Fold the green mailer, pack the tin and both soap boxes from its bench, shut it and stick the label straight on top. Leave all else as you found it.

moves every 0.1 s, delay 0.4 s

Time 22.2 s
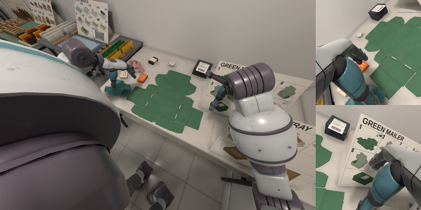C559 R577607328500600500571500571119t521486652i530630654m506630655e602619226 L449614363499600500429499430119t521513652i530370654m506370654e359608274 E545559

hold
B497500502
B489499507
B478498515
B467496522
B458495529
B450494534
B443493538
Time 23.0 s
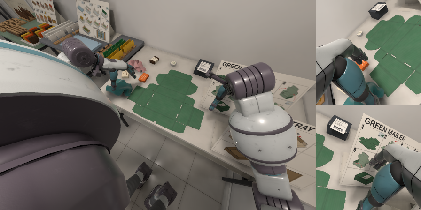C559 R576607328499600500571500571119t521486652i530630654m506630655e600619225 L449614363499600499429498430119t521513652i530370654m506370654e358608273 E545559

B439492541
B436492544
B434491545
B435491544
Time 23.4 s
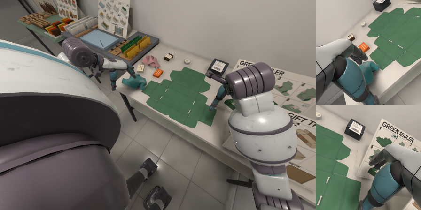C559 R577607328500600500571500571119t521486652i530630654m506630655e601619226 L449614363499600499429499430119t521513652i530370654m506370654e359608273 E545559

B438492543
B442493540
B448493535
B456494530
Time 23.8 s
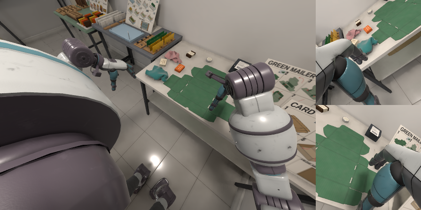C559 R577606328500600500571500571119t521486652i530630654m506630655e602619226 L450614363499600500429499430119t521513652i530370654m506370654e360609274 E545559

B464496525
B474498518
B485499510
hold
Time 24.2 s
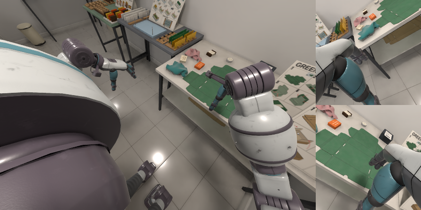C559 R577606328500600500571499571119t521486652i530630654m506630655e602619227 L450614364500600500429500430119t521514652i530370654m506370654e360609274 E545559

hold
hold
hold
hold
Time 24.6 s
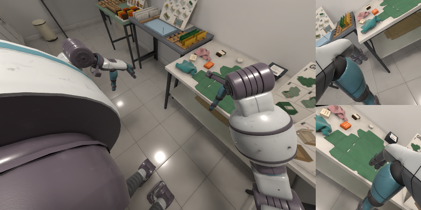C559 R577606328500600501571499571119t521486652i530630654m506630655e602619227 L450614364500600500429500430119t521514652i530370654m506370654e360609274 E545559

hold
hold
hold
hold
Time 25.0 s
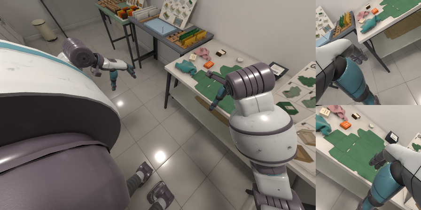C559 R577607328500600500571500571119t521486652i530630654m506630655e602619226 L449614363499600500429499430119t521514652i530370654m506370654e360609274 E545559

hold
E496498
E477490
E446477
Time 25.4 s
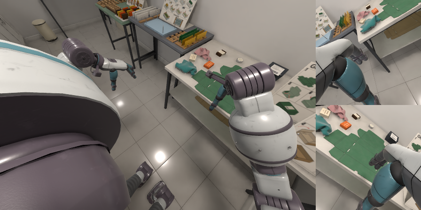C559 R577607328500600500571500571119t521486652i530630654m506630655e601619226 L449614363499600500429499430119t521514652i530370654m506370654e359608274 E545559

E412464
E389454
E382451
E393456
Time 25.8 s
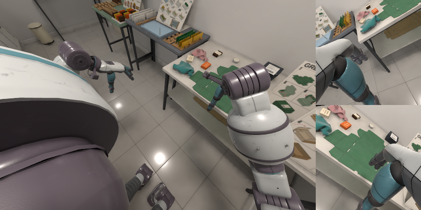C557 R569607334500600500564500577119t521486652i530630654m506630655e602620234 L439614358499600500435499424119t521514652i530370654m506370654e357609261 E540557

E421467
hold
hold
hold
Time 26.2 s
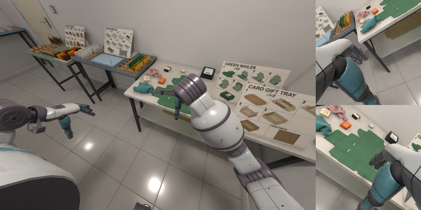C545 R516610351500600500521500598119t521486652i530630654m506630655e592623279 L390617313499600499478499403119t521514652i530370654m506370654e362612189 E513546

hold
hold
hold
hold
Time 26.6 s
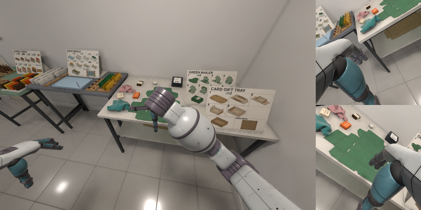C542 R498611351500600500506500600119t521486652i530630654m506630655e583624291 L379618294500600499493499400119t521514652i530370654m506370654e370613167 E504542

R504507520500498500500 L511501520501502500500t500497501i500503501m500503500
R508514541500496500500 L523501540503504499500t500494501i500506501m500507500
R510517551500495500500 L528502549503504499500t500491501i500509501m500509500
R511517550500494501500e511492504 L528502549504504499500t500490500i500510500m500510500
R511516548500494501500e510491505 L527502548504505499500t500490500i500509500m500510500
R511515548501495501500e507491506 L527501546505505499500t500490500i500510500m500511500
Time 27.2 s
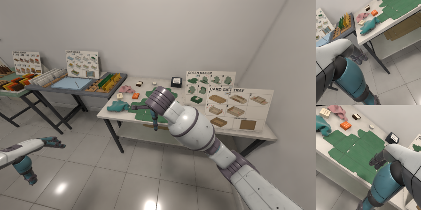C541 R499614360500600500503500600119t521486652i530630654m506630655e585623293 L383619303500600501490501400117t522510653i530374655m506373654e366614176 E504542

R510515548502495501500 L527501547505505499500t500490500i500510500m500511500
R510517548501495501500 L528502548504504499500t500489500i500510500m500511500e492503550
R510516549501495502500 L528502548504504499500t500489500i500510500m500510500e497505550
R510516549501495502500 L530502547505505498500t500493500i500503500m500502500
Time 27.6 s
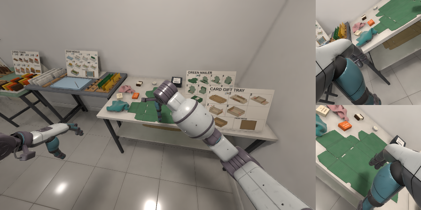C542 R503621381500600499495501600119t521486652i530630654m506630655e588618295 L395620323501600506484506401090t522497653i530387655m506387654e356613197 E504542

R511516548502495501500 L533502544506504498500t500501500m500501500
R510516548502495501500 L536503540506504498500t500501500i500501500m500502500
R510516548501495501500 L541505535506504498500t500497500i500503500m500502500
R510515548501495501500 L545507530506503498500t501484499i500510499m500504499
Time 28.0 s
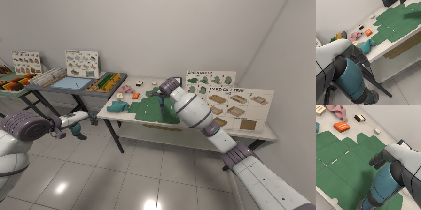C542 R507628402500600498487502599119t521486652i530630654m506630655e587614300 L407621344502599510478510403066t522485653i530399655m506398654e353614219 E504542

R510515548502495501500 L550508523506502498500t500498500i500501500m500501500e531527528
R510515548502495501500 L552508517506502498500e535530523
R511516548502495501500 L554509511506501498500
R509514545502495501500 L554509506506501498500i500499500
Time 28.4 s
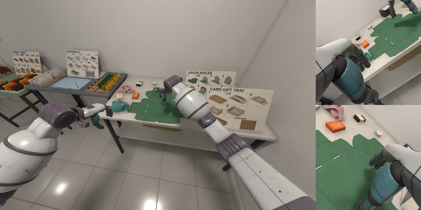C542 R511635423499600498479502598119t521486652i530630654m506630655e581608307 L424623360505598517473518405059t522481653i530402655m506400654e360620237 E504542

R505509528502497500500 L554510502506501498500
L554510499506500498500
R501500500 L555510498506500498500
L555509498506500498500
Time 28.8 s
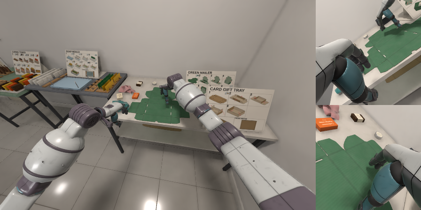C542 R515641443498600498472501596119t521486652i530630654m506630655e571598316 L447627366507597524472526408062t522483653i530401655m506400654e375631246 E504542

L554510499506500498500
L554511500506500498500
L554511500505500498500
L550510499505500498500
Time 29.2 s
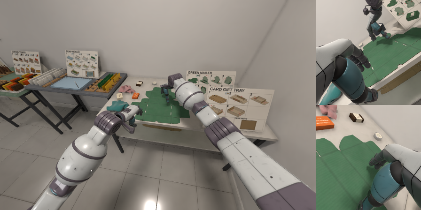C542 R516642446499600499471500596119t521486652i530630654m506630655e570597317 L471631366510594532472534410062t522483653i530401655m506400654e394642247 E504542

L531505499
L510502499
hold
hold
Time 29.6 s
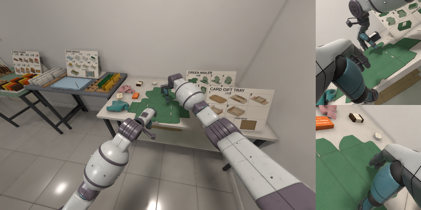C542 R515642446499600500471500596119t521486652i530630654m506630655e570597317 L495636366512591539474541413062t522483653i530401655m506400654e413650246 E504542

hold
hold
hold
R501500501
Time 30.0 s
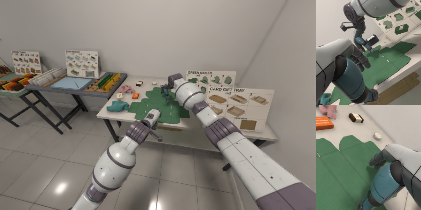C542 R516642446499600500471500596119t521486652i530630654m506630654e571597317 L497636366512591540474542413063t522483653i530401655m506400654e416651246 E504542

hold
hold
hold
hold
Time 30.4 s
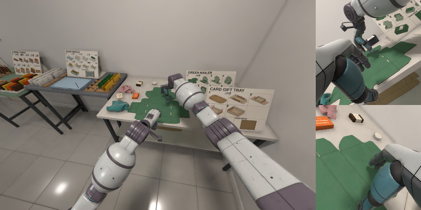C542 R516642446499600500471500596119t521486652i530630654m506630655e570597317 L497636366512591540474542413063t522483653i530401655m506400654e415651246 E504542

Rt499492497i502507497m500516496
hold
Ri502507497m500516495
Rt500498499i501507497m500510497
Rm500507498
Ri500507497m500505499
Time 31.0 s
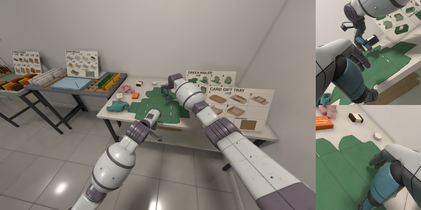C542 R516642446499600500471500596119t521482650i531631653m506640653e570597317 L497636366512591540474542413063t522483653i530401655m506400654e415651246 E504542

Ri500507497m500505499
Ri500506497m500505499
Ri501506497m500505499
Ri501506496
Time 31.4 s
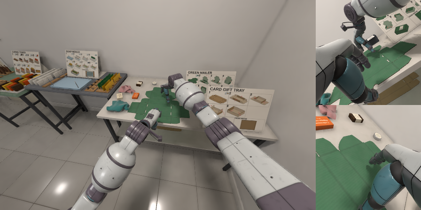C542 R516642446499600500471500596119t521479649i532635652m506653649e570597317 L497636366512591540474542413063t522483653i530401655m506400654e415651246 E504542

hold
Ri500506496
hold
hold
R499500500i500506496
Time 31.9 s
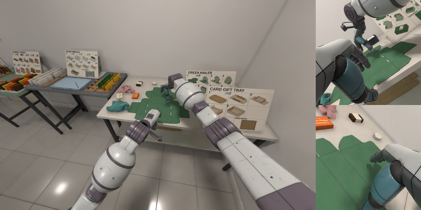C542 R516642446499600500471500596119t521478649i532643648m505660647e570597317 L497636366512591540474542413063t522483653i530401655m506400654e415651246 E504542

hold
hold
Ri501506496
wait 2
R501514494i500506496e505505495
R502528490e506513491
R502531492i500506496
R501522496i501506496
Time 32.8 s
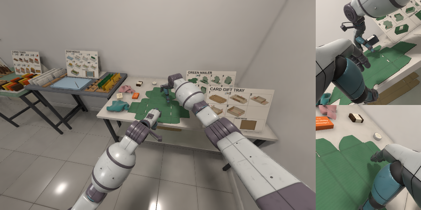C542 R516642446499600500471500596119t521478649i532644647m505660647e570597317 L497636366512591540474542413063t522483653i530401655m506400654e415651246 E504542

R500509499
Ri501506496
Ri500506496
R500500500i500506496
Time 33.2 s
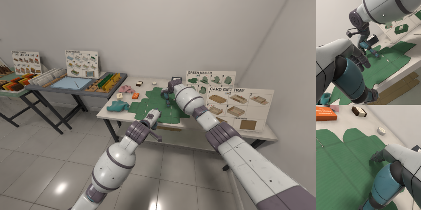C542 R516653443498600500471500596119t521478649i532646646m505660647e571601314 L497636366512591540474542413063t522483653i530401655m506400654e415651246 E504542

R500501501i500506496
R500505501i501506496
R500508500i501506496
R500509499i501506496
R500508499t497504501i500506496
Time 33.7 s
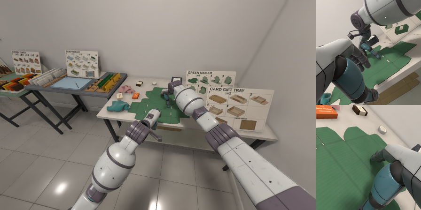C542 R516654443498600500471500596119t521478649i532648645m505660647e571602314 L497636366512591540474542413063t522483653i530401655m506400654e415651246 E504542

Ri500506496m501499500
R501508500t497504502i500506496
Rm503497502
hold
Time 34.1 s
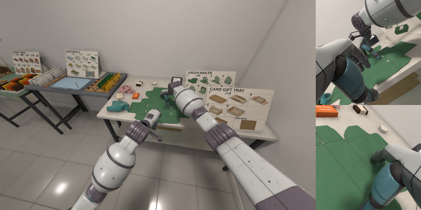C541 R516656443499600499471500596119t520478648i533650644m505661647e570602314 L497636366512591540474542413063t522483653i530401655m506400654e415651246 E504542

R503508498m504497502
R506507492500498500500
R511508485500497500500
R514508482501497501500i500502499m496499500
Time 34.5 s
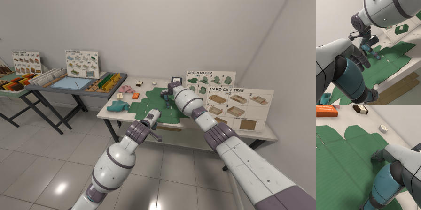C541 R516656443499600499472500596119t518478649i533654642m506660647e570602314 L497636366512591540474542413063t522483653i530401655m506400654e415651246 E504542

R515508481501497501500m493499500
R514507481500497501500i500500499m492498501
R514508481500497501500t498502500i500499500m495498501
R513508481501497501500m500498501
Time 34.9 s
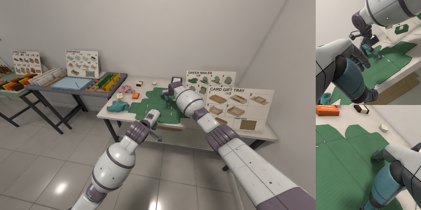C542 R518656439499600499470501595119t518481650i533654641m509661647e576605311 L497636366513591540474542413063t522483653i530401655m506400654e416651246 E504542

R513508482501497500500t498502500i500500501m506497502
R509508488i500499501m508500501
Ri500500501m510500500
Rm509499501
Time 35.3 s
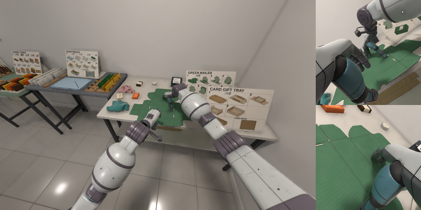C542 R523656432499600499466501594119t517482650i533654641m500661647e584609305 L497636366513591540474542413063t522483653i530401655m506400654e415651246 E504542

Rm505498501
R502508498m499497501
R504507494501498501500m493496501
R505507489501497501500
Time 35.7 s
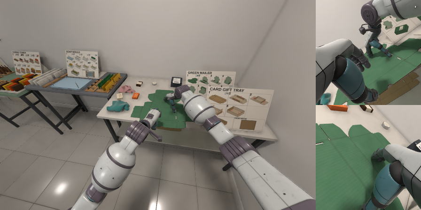C541 R526656428499600499465501593119t516483649i533655641m509661647e587611303 L497636366512591540474542413063t522483653i530401655m506400654e415651246 E504542

R506508487501497501500
R506508487500497501500i500502498m500502500
R505508492m502503500
Ri500503498m503502501
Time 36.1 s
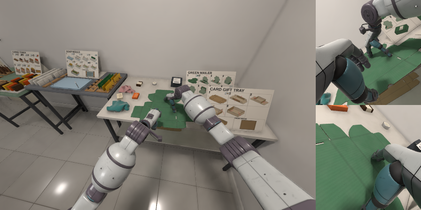C542 R526655427499600499463501593119t515483650i533653642m507659647e589611301 L497636366513591540474542413063t522483653i530401655m506400654e416651246 E504542

R502508498501499501500i501505497m504501501
Rm503499500
Ri500501499
R501509499
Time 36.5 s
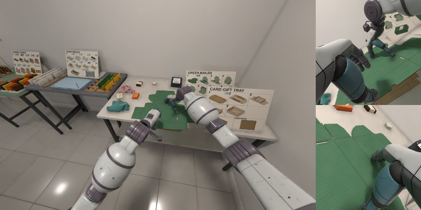C541 R528655423499600498461501592119t515485650i533651643m505661647e591612300 L497636366512591540474542413063t522483653i530401655m506400654e415651246 E504542

R501514499m496497500
R502519498m495496501
R502520498m494495501
R503520498m495494503
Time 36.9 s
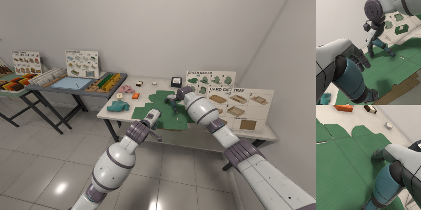C541 R528655423499600498460501592119t515485650i533655641m508662647e591612300 L497636366512591540474542413063t522483653i530401655m506400654e415651246 E504542

R504521498m497494504
Rm500494505
R505522498
hold
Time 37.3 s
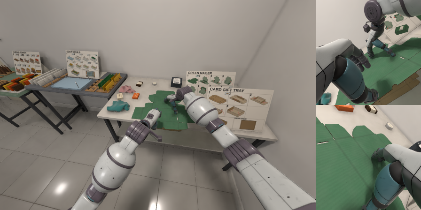C541 R527656424499600499460501591119t513483649i533655641m504661646e591612301 L497636367513591541474542413063t522483653i530401655m506400654e416651247 E504542

hold
L507522511506498499500
L513542517511496497500
L512550516510497497500
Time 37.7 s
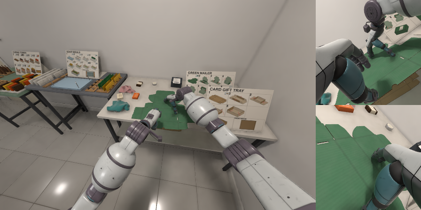C541 R527656424499600500459500591119t514482649i533655641m505660648e591613301 L497636367513591541474542413063t522483653i530401655m506400654e416651247 E504542

L507542516507499498500e510505481
L503520519501500500500e503500505
L502496521496500501500e500496528
L504481522490502503500e495490548
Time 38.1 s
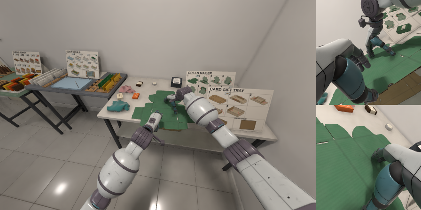C541 R527656424499600500460500591119t514482649i533655641m505660648e591613301 L501649372514585551478553418063t522483653i530401655m506400654e421654237 E504542

L503478522485504505500t499495500
L500481525482504505500t499490500
R504523497500500501500m504500499 L495488528482503505500t499491500
Rm505500499 L490494529482502506500t500498500
